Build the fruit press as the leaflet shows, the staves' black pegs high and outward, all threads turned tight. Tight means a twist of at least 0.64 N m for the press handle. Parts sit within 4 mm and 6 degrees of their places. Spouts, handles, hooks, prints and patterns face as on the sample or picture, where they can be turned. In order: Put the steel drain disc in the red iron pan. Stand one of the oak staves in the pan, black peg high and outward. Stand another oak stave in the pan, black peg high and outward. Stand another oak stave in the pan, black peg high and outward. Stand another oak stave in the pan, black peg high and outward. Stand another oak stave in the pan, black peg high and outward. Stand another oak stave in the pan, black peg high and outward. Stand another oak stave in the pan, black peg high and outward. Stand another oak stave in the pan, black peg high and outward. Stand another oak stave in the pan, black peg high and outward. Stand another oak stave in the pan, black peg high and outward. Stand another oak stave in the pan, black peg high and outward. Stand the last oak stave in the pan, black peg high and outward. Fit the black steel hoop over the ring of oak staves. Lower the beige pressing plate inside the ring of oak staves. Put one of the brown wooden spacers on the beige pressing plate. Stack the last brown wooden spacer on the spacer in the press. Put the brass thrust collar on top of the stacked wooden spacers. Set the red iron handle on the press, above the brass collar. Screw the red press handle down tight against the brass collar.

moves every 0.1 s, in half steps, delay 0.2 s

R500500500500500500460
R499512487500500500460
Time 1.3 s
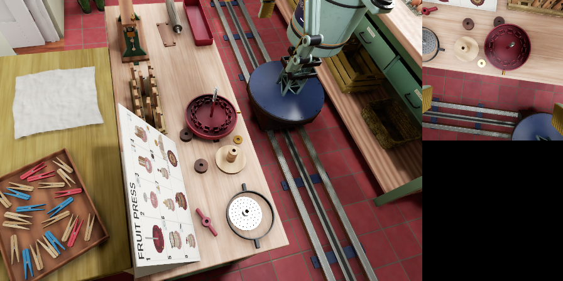C560 R553609381500600500475500597176e604452459

R497528467500500500460
R497552443
R498568426500500500460
R497576416499500501460
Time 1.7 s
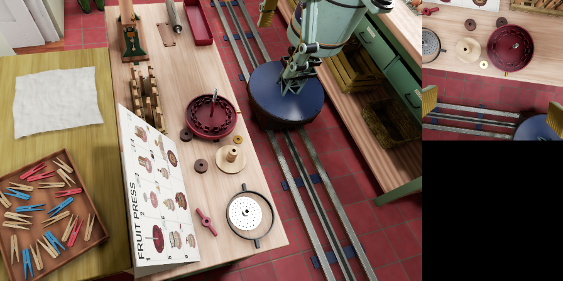C560 R552613376500600500475500597158e603454456

R496576415499500501460
R496576415497500500460
R496578415496500501460
R496578415496500501460
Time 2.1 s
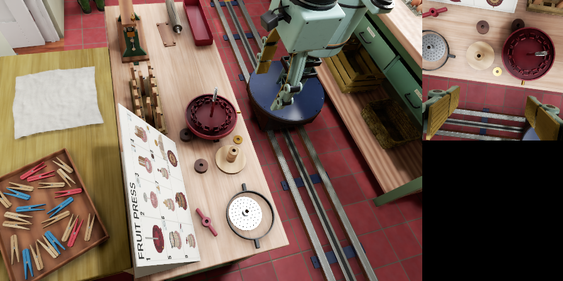C560 R552628359501600502475498597100e597467439

R499576415494500503466
R496578415
R496578415
R494578413
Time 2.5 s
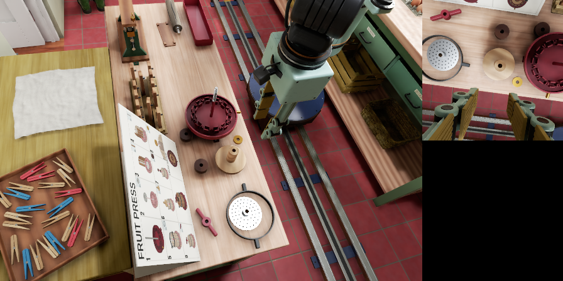C560 R551644342501600502475498597045e593482423

R496578412
R494576413
R496578415
R496578415
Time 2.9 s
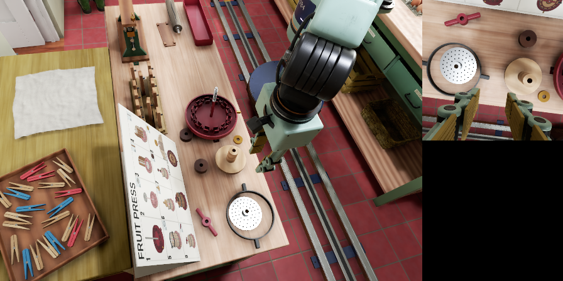C560 R550660324501600502476498597044e591501408

R496578415
R495572426
R496564447
R497548470
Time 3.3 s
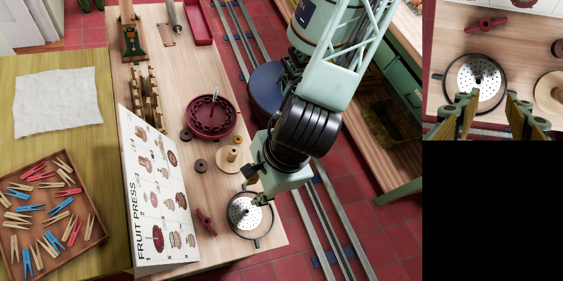C560 R549676307501600502475498597044e589522396

R499532487
R500516494
R500508500
hold
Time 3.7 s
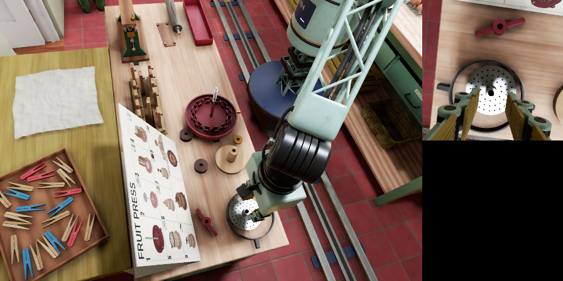C560 R549685301500600501476499597044e588534391

R500500500
R500500500500500500500
hold
hold
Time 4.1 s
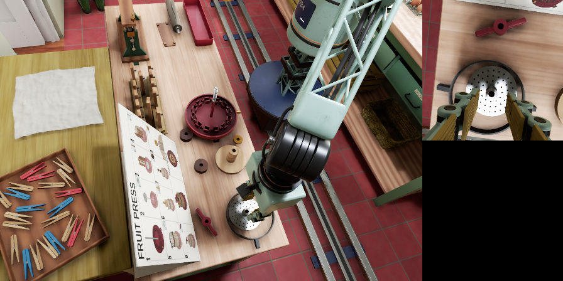C560 R549685301500600500475500597044e588534391

R499510499
R499526496
R499542496
R499544499
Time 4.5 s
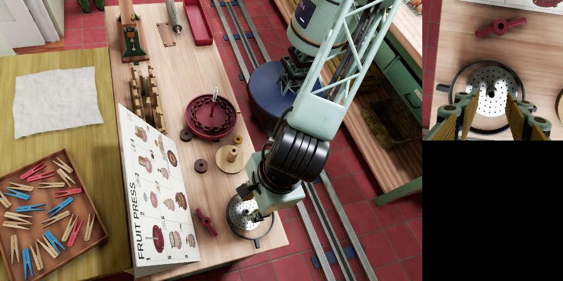C560 R549687301500600500475500597044e588535390

R499534499
R500524500500500500468
R500512500
R500506500
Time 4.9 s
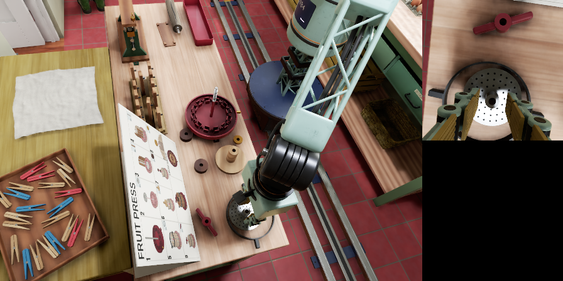C560 R549695301500600501475500597044e587541388

R499502499
hold
hold
R500498500499498501500
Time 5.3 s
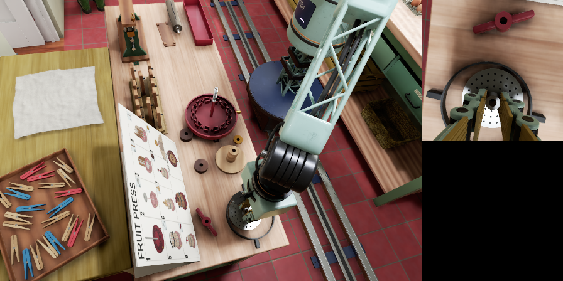C560 R548696301500600501475499597021e587543388

R500474503499494501500
R498446507500490500500
R493420525500486500500
R485416543501484499500
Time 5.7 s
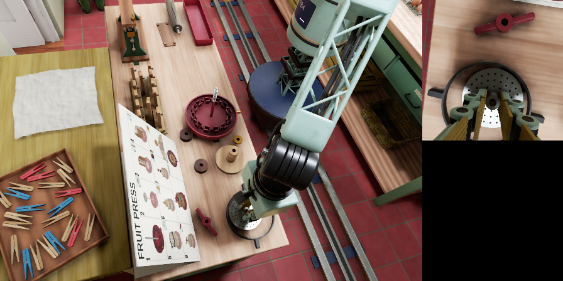C560 R548693301499600500473500596021e587541388

R478422565501482499500
R475432577503482497500
R472446585503480497500
R472448588504480499500
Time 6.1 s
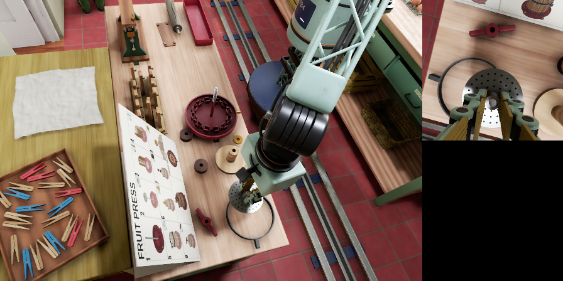C560 R545677311499600498461501592021e587524396

R472450588504482499500
R472450588504482499500
R470448586504482499500
R470450586504480499500
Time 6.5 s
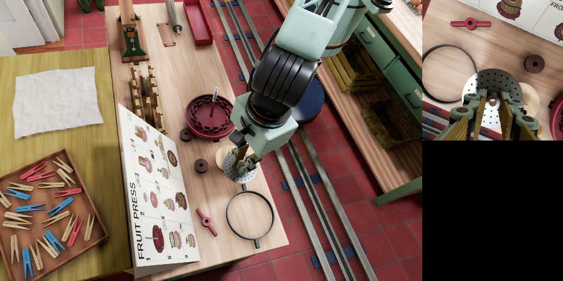C560 R540667329500600498449502586021e583507408

R472450588506480500500
R470450589506480500500
R470448589504482499500
R472448588504482499500
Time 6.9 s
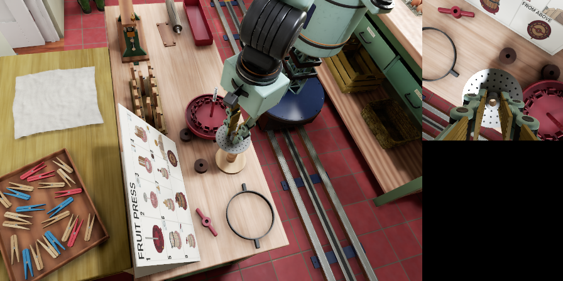C560 R534657347500600499437501578021e581493420

R472450588504482499500
R472452588503480500500
R469458590503480500500
R469468588504482499500
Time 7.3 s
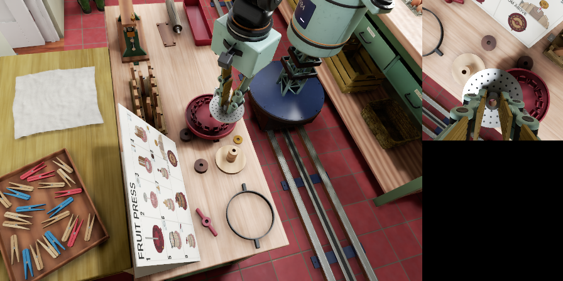C560 R528646366500600499427501568021e579481433

R477496570504482499500
R483524547504482499500
R492534524504484502500
R494524508501488501500
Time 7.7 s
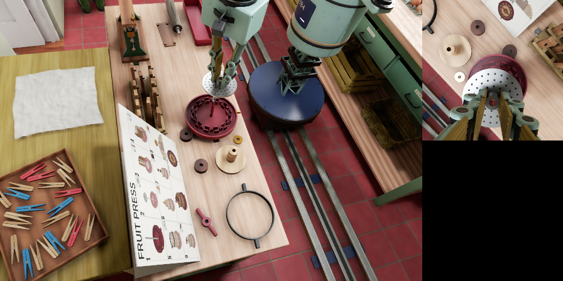C560 R522643382500600499418501557021e577473445

R500512500501494501500
hold
R501500499
hold
